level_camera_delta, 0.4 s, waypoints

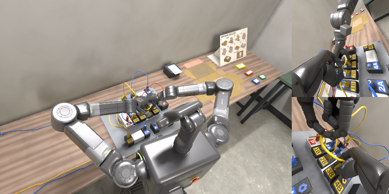R 112 958 715, -10 99 -11, -88 -3 48, 8, tips 14 34 124, 23 55 125, 6 58 126, -10 43 56, -22 42 51. L 69 873 641, 10 98 16, -50 19 -85, 0, tips 18 -39 107, 19 -53 109, 6 -45 63, -10 -43 56, -22 -42 51. Base. Camera 1863, 7 76 64, 100 -10 0

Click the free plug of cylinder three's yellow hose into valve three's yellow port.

R501504500500500500492t503521493i498490496m499488494r500500500l500500500 L500500500t501496499i501505498m500500501r500500501l500500500 B500500500
